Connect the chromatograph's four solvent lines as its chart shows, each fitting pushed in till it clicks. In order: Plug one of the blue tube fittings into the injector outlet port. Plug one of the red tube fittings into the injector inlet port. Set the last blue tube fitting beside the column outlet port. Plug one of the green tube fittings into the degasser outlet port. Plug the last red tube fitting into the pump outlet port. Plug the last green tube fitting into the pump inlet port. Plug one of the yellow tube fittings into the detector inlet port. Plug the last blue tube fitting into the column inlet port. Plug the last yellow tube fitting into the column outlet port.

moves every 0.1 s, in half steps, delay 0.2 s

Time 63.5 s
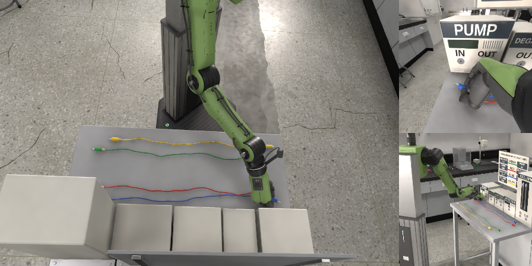C562 R589750322554583491483500402001t519533609i519554607m507544564r490542557e522698409

R439452512512530490500
R428458510512534490500
R423466509510536493500
R420476504510536493500
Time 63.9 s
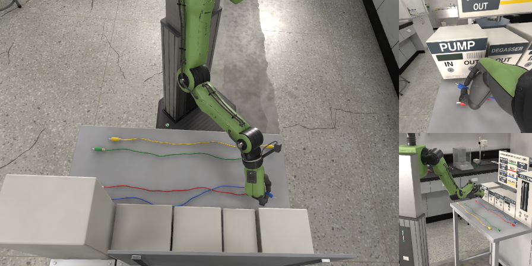C562 R580740324557581487467508406002t519533609i519554608m507545562r490542556e512699411

R421484501509536495500t502529475r500501500
R420490499507536496500
R420494497508536498500
R419498496506536498500
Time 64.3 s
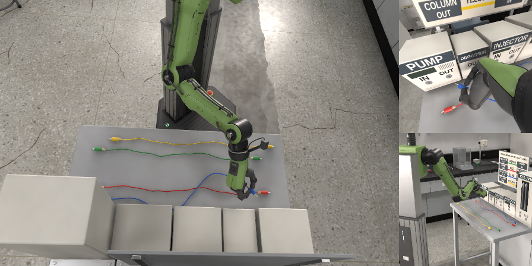C562 R563734324557579478445517418002t519533609i519554608m507545562r490543556e500698411

R421500495506536498500
R421502495504538499500
R424504496504538499500
R424506498502538501500
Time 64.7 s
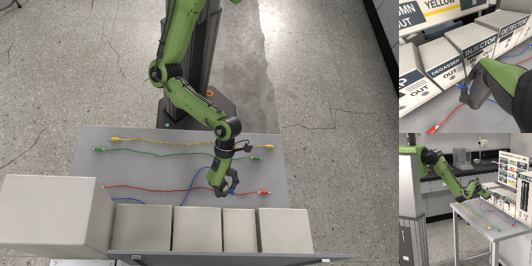C562 R546733323551579467426521436002t519533609i519555608m507545562r490543556e489695410

R424510498502536501500
R425514496502536501500t502528474i505478485
R430518496502536501500
R436520497500532500500
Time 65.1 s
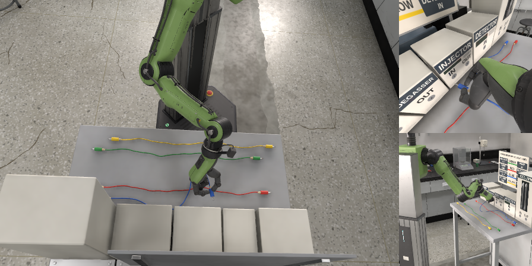C562 R528735322540580455410523462002t519533609i519555608m507545562r490543556e482691408

R444522496500528500500i505477482
R457520496500522500500t502526476i506475479
R467516495501516502500t502523481i507472475
R480510498501510502500t501506505i503487489
